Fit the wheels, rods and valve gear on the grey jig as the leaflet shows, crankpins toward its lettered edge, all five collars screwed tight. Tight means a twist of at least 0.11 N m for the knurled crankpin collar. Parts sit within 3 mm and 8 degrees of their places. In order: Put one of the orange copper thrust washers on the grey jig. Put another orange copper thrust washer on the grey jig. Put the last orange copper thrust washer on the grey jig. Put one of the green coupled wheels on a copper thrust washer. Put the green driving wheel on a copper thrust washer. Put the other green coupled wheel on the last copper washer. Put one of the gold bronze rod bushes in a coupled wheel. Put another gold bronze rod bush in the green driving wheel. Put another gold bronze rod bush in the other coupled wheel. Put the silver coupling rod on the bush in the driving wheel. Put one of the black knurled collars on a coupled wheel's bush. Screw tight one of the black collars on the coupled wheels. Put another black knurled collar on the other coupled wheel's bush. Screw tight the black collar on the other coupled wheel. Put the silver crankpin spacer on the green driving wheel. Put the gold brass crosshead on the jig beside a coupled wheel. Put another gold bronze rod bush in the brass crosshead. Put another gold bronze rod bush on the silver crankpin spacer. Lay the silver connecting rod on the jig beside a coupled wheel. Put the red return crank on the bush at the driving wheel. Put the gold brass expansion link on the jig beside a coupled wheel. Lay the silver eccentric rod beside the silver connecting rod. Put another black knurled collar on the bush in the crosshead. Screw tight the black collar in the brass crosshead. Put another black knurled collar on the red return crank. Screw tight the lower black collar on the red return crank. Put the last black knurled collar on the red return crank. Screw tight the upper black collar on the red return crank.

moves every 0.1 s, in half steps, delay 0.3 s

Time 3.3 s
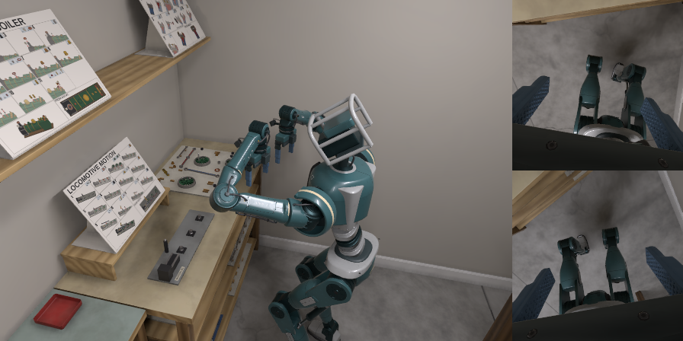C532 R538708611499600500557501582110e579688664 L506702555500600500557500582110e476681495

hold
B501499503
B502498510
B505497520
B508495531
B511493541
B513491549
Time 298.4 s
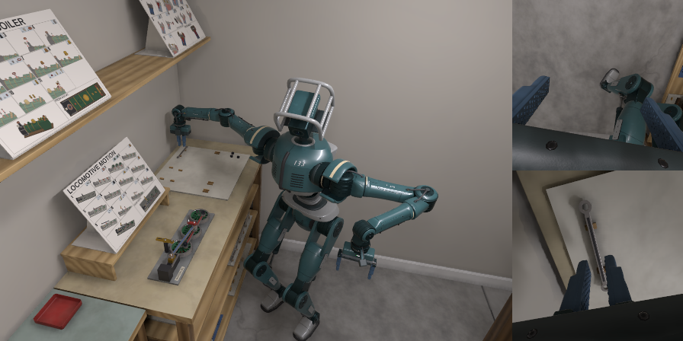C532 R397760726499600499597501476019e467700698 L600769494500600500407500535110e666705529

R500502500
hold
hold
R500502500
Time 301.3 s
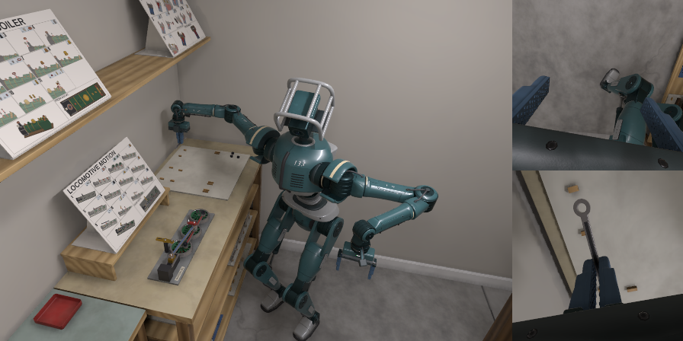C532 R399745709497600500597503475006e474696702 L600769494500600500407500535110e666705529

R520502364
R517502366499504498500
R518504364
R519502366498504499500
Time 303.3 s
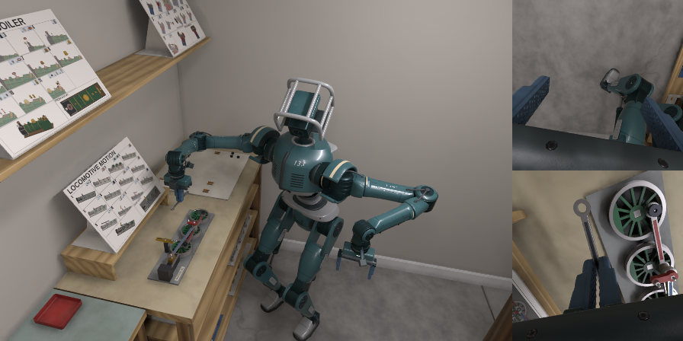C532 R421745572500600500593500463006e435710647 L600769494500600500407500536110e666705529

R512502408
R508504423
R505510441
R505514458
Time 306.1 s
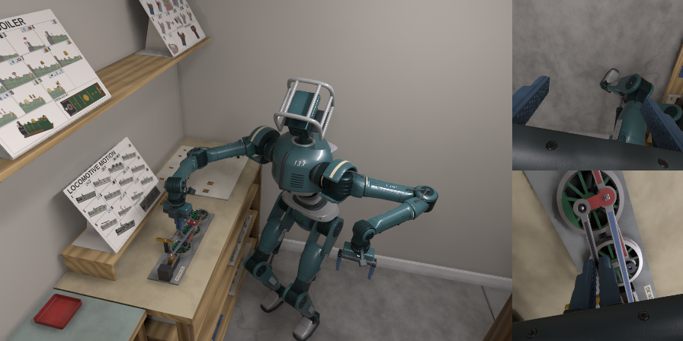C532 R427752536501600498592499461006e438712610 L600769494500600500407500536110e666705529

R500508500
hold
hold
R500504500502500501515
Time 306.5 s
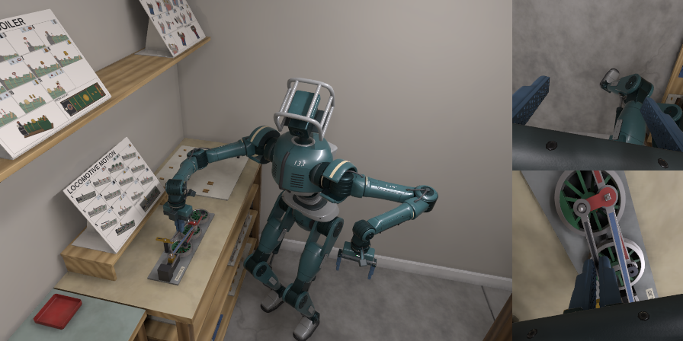C532 R427754536500600498592499461006e438713610 L600769494500600500407500536110e666705529

R500504500502500501509
hold
hold
hold
hold
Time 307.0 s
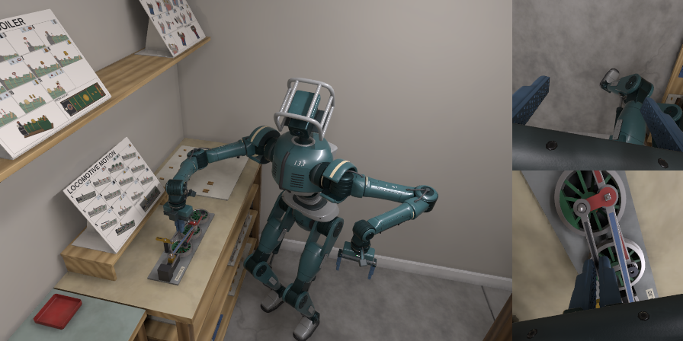C532 R427754536500600498592500461006e438713610 L600769494500600500407500536110e666705529

hold
hold
hold
R500500500
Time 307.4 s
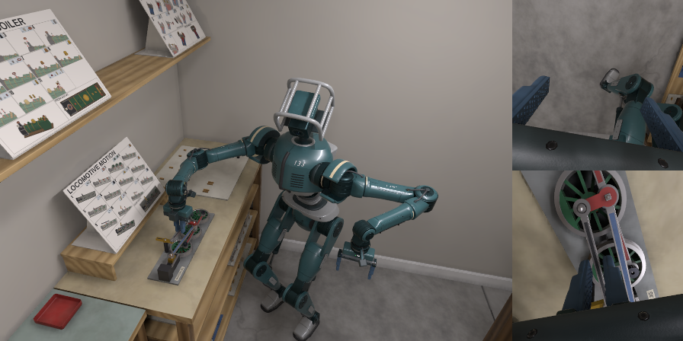C532 R427755536500600499592500461015e438713610 L600769494500600500407500536110e666705529

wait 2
R500488500
R500478508
R501474542500496500500
R501480581500492500514
R499488612500486500500
R501494629501482498500
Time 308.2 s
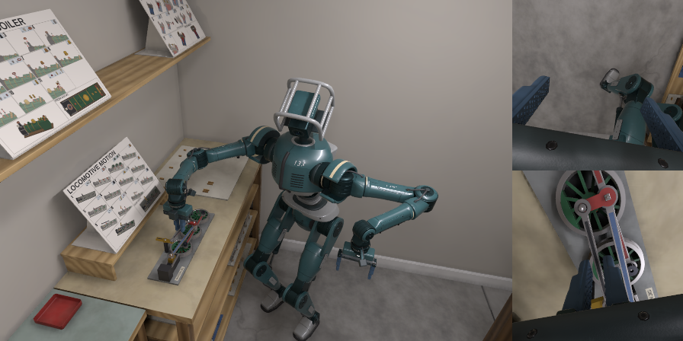C532 R427753537500600499592500461015e438712610 L600769494500600500407500535110e666705529

R501500635501478498500
R501500637501474498500
R501500637502472499500
R503498635502470499500
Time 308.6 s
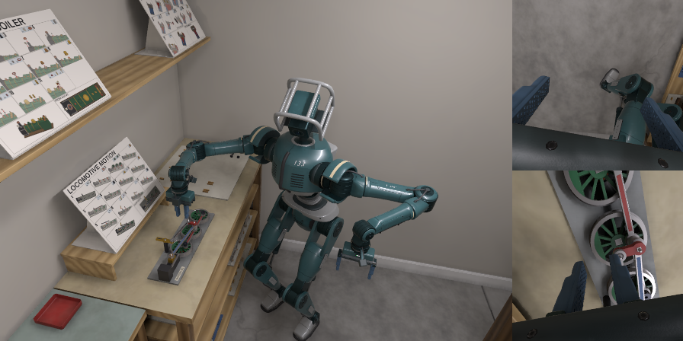C532 R426750561500600499596500471029e434712638 L600769494500600500407500536110e666705530

R503500637501466498500
R503500637501464498500
R501500637502464499500
R501498635502464499500
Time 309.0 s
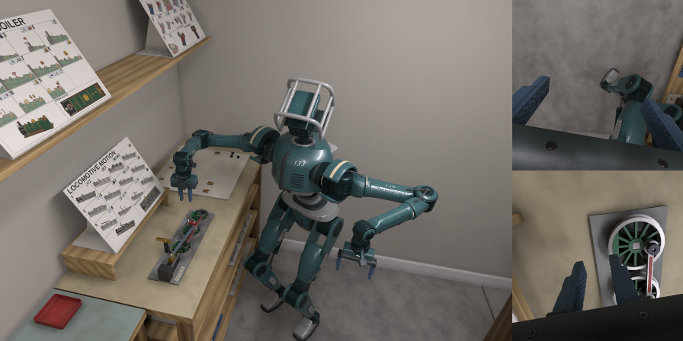C532 R426750586500600499599500489029e438711659 L600769494500600500407500535110e666705530

R501498635500464500500
R501498635500462500500e597460588
R501500635502462499500e598466574
R501500635502462501500e599474562
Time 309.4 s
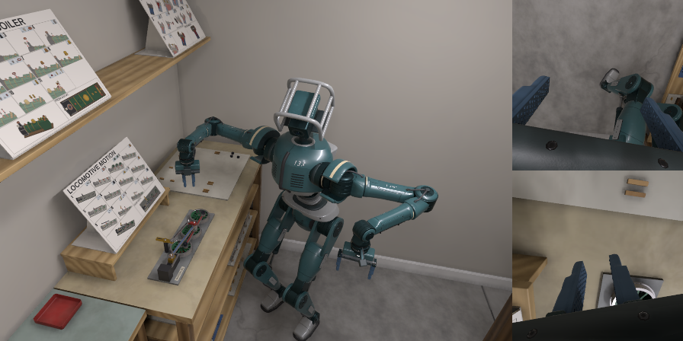C532 R426750618500600500598500518029e457702690 L600769494500600500407500535110e666705530

R503500637500462500500
R501498635500464500500
R502498633502466501500
R502500633502466501500e575494522
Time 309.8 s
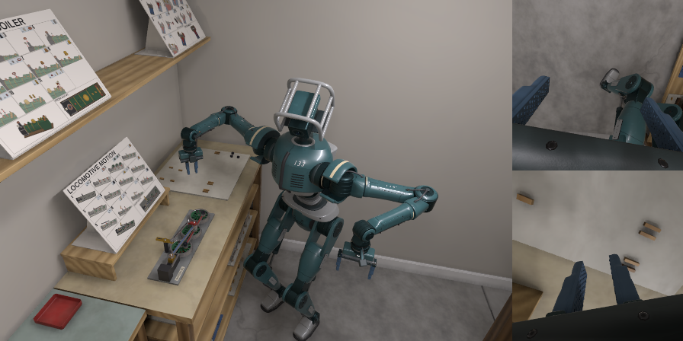C532 R425750642499600500591501541029e472697701 L600769494500600500407500536110e666705530

R501500635500466500500
R501500635500470500500
R501502635500472500500
R502510631502474501500e526506505
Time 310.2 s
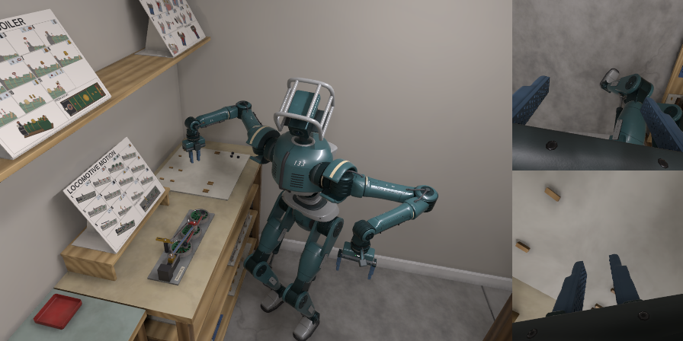C532 R425750671499600500578501562029e491693708 L600769494500600500407500535110e666705529

R500530610502480501500e514514504
R500552587502484501500e501518502
R501558552502488501500e498514501
R500550523502492501500e496512501
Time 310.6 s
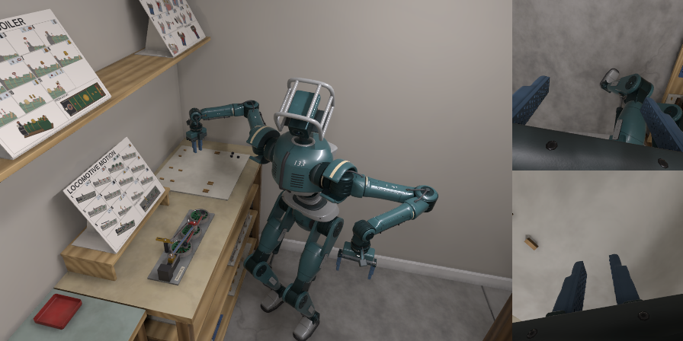C532 R425751702499600499563502578029e500694711 L600769494500600500407500536110e666705530

R498530506e494508500
hold
hold
R501500498
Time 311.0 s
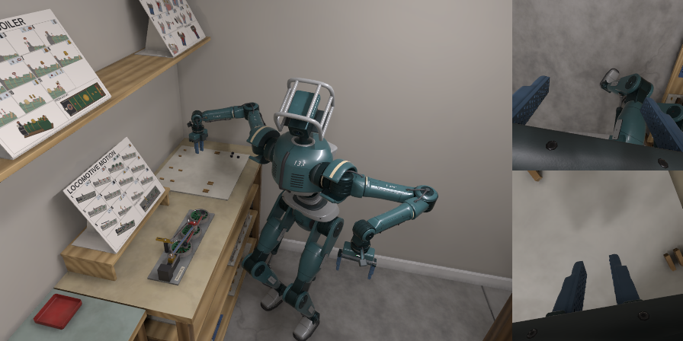C532 R425762712499600499557501582029e500697711 L600769494500600500407500535110e666705530

B500500499
B504504491
B512511477
B521518460
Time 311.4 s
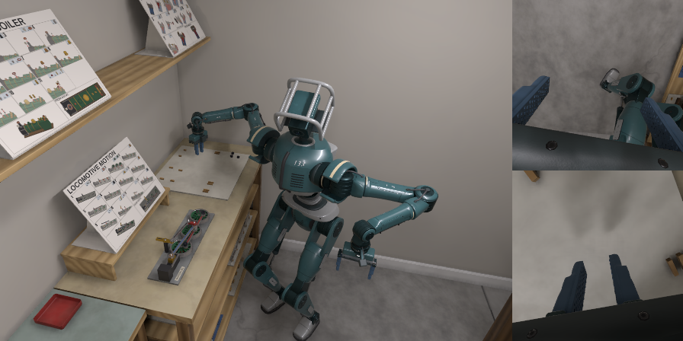C532 R425763711498600500557501582029e500697711 L600769494500600500407500535110e666705529

B528524446
B534529435
B536531429
B537531428
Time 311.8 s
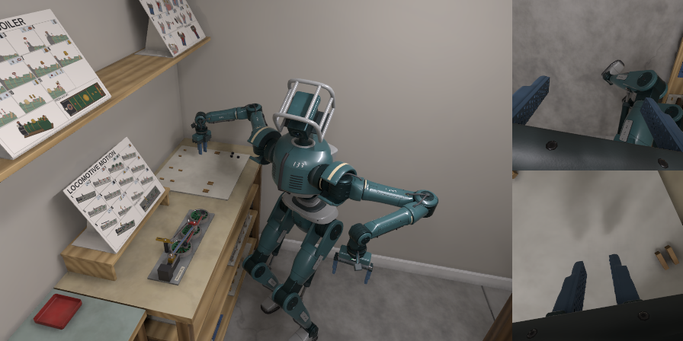C532 R431763714498600500562501579029e506697709 L593769486500600500409500541110e661705518

B536530431
B531526440
B525521451
B517515465
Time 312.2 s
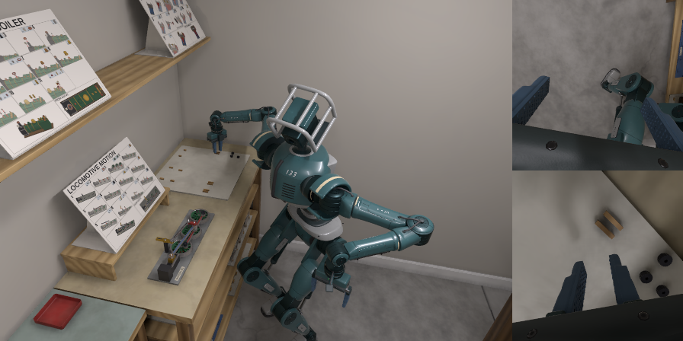C532 R456763718498600500578501563029e530697695 L563769460500600500420500560110e633705471

B509508482
hold
hold
hold
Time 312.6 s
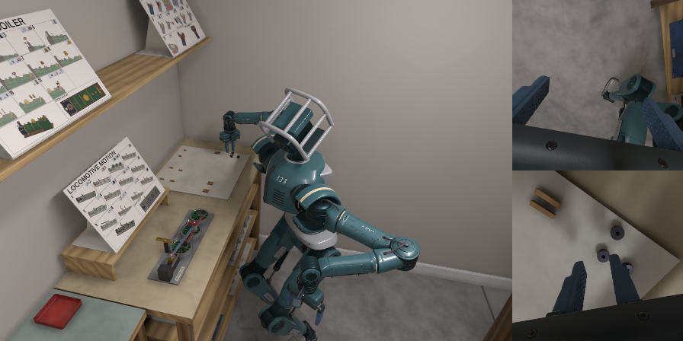C532 R470763718498600501585501553029e539697688 L544769449500600500428500570110e619705455

hold
hold
hold
R500514500
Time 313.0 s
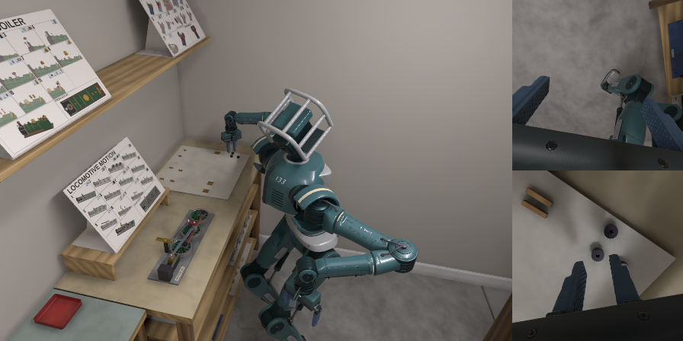C532 R471763718498600500585501552029e539697687 L543769449500600500429500570110e617705454

R500526500
R499532502498502499500
R499532502
R500528500
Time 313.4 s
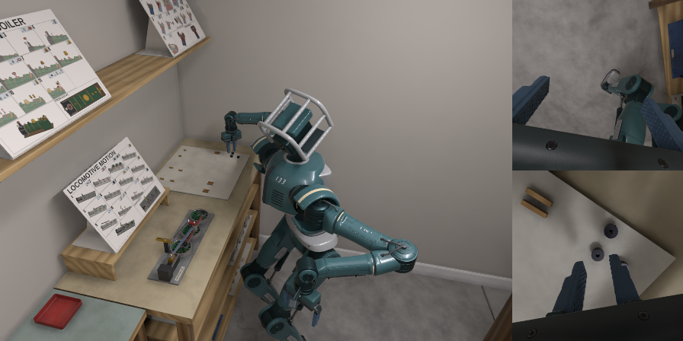C532 R471765718499600500585501552029e539697687 L543769448500600500429500570110e617705454

R500518500
R500510500
hold
hold
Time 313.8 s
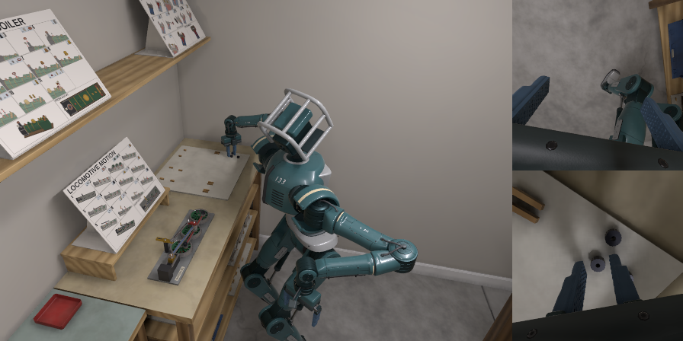C532 R471771718499600499586501551029e537699688 L543769448500600500429500570110e617705454

R500500500500500500478
hold
hold
hold
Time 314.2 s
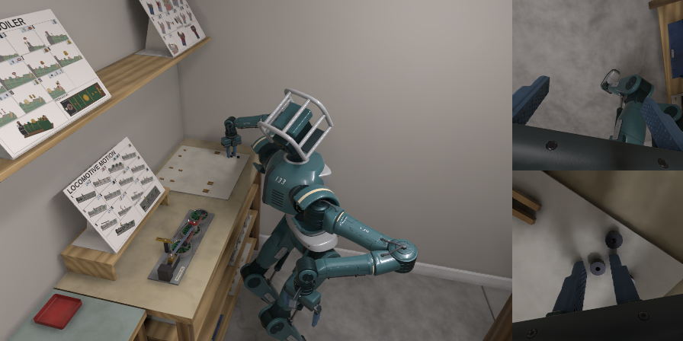C532 R471772718499600500586501551028e537699688 L543769448500600500429500570110e617705454

hold
hold
R500494500
R501482498
R499456496500498500500e507492498
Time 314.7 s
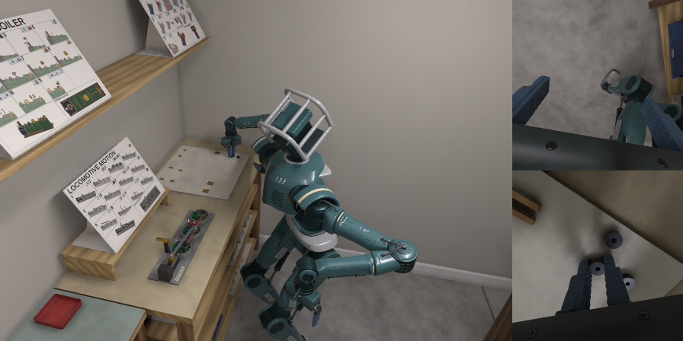C532 R471772718499600500586501551017e537699688 L543769448500600500429500570110e617705454

R497430489500496500500e509486496
R490408466500492500500e514478493
R485406440500488500500e510476494
R476432411500486500500e507482496
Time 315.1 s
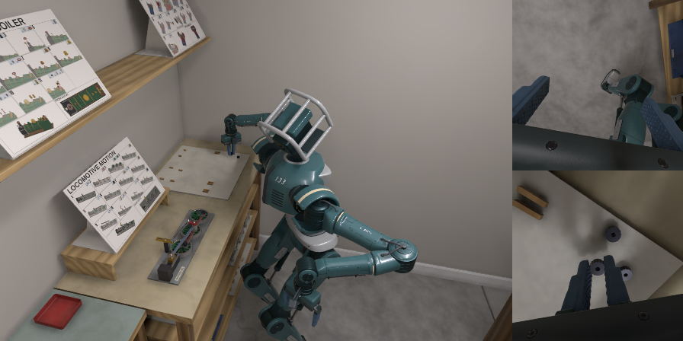C532 R471763717499600500585501553017e539697687 L543769448500600500429500570110e617705454

R472466389498484499500e501490498
R469490376498482499500e491496502
R468498371498480499500e478502506
R467500369498480499500e466500510
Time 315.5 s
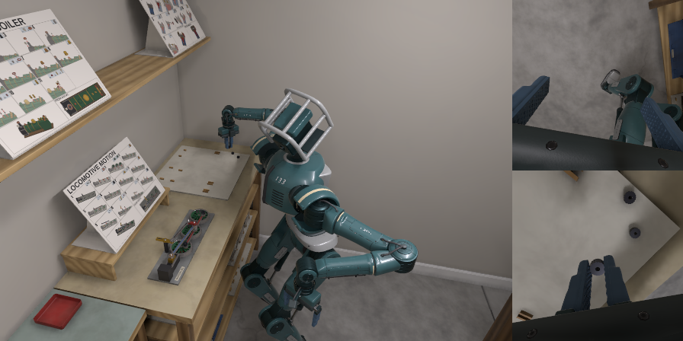C532 R467748700499600500579501561017e541693686 L543769448500600500429500570110e617705454

R468502371498478499500e453504512
R468502371498476499500e441506513
R468500373498476501500e426514513
R468502371498476499500
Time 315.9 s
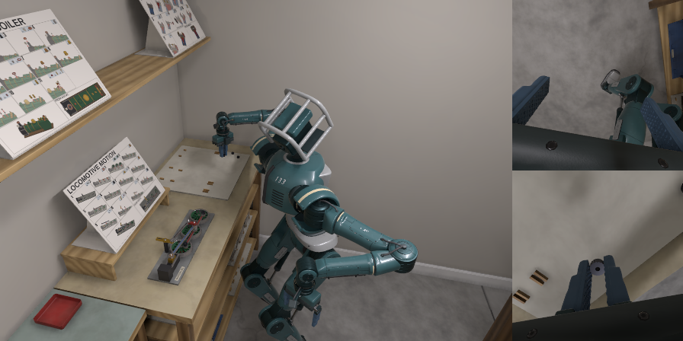C532 R461748673499600500570501572017e534693688 L543769448500600500429500570110e617705454

R468502373500474500500
R468502371500472500500
R468500373498474499500
R470502374498474499500
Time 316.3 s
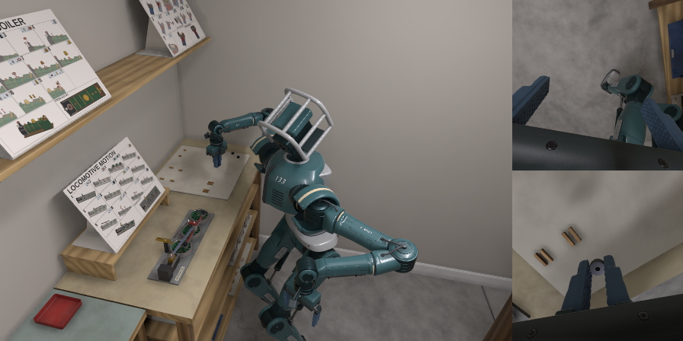C532 R455748647499600500555500583017e516696690 L543769448500600500429500570110e617704454

R468502373498472499500
R468500371498472501500
R468500373499474502500
R468500371500472500500
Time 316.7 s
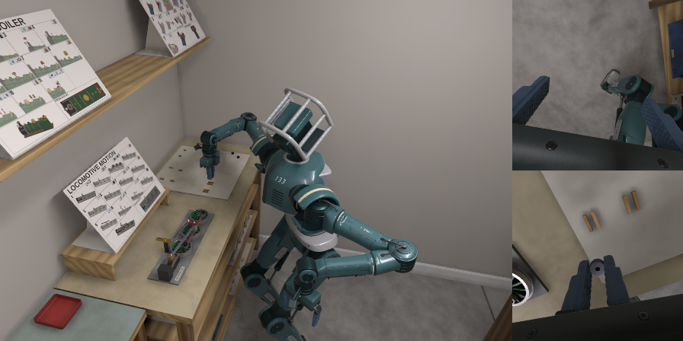C532 R449748620500600500538500593017e487703683 L543769448500600500429500570110e617704454

R468500371500472500500e386524399
R470502372498474499500
R470500374499474502500
R468500371498474501500e430504382
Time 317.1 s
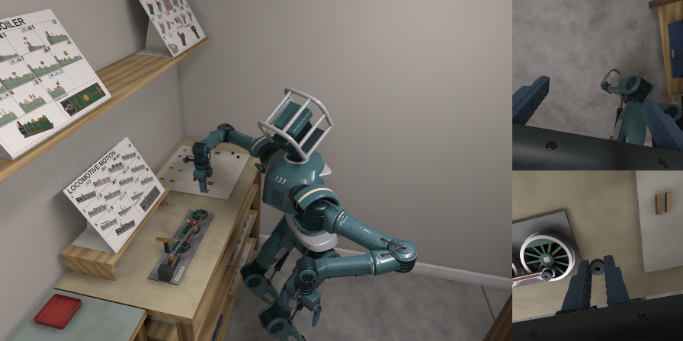C532 R443748593500600500519500598017e461710664 L543769448500600500429500570110e617705454

R468502371498474501500e443486381
R468502373499476502500e454478384
R467502375499478502500e466486381
R468500373498478501500
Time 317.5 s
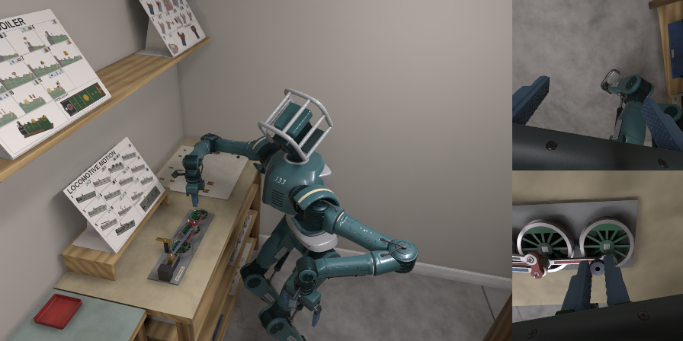C532 R437748566500600499501501600017e446710639 L543769448500600500429500570110e617704454

R468500373498480499500
R469500376499482502500
R468500380499484502500
R471502391498486501500
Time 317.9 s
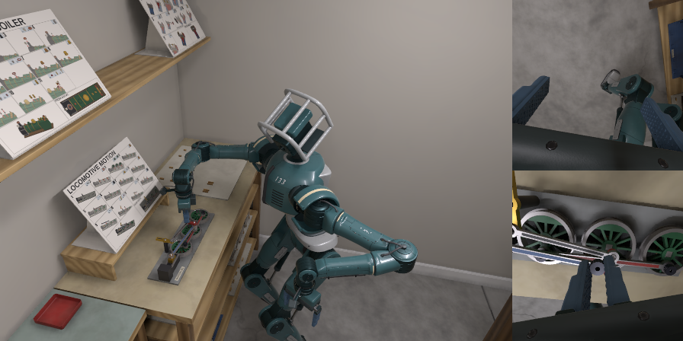C532 R431748540501600500485500599017e441708613 L543769448500600500429500570110e617705454

R472502403498490501500
R476502419498492501500
R481506431499494502500
R484512450499496502500
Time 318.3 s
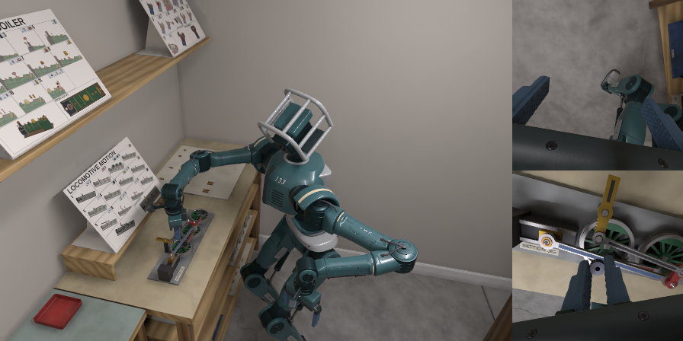C532 R426749517501600500476500597017e445705588 L543769448500600500429500570110e617705454

R487516465498496501500
R490516483
R495512495
R498508501
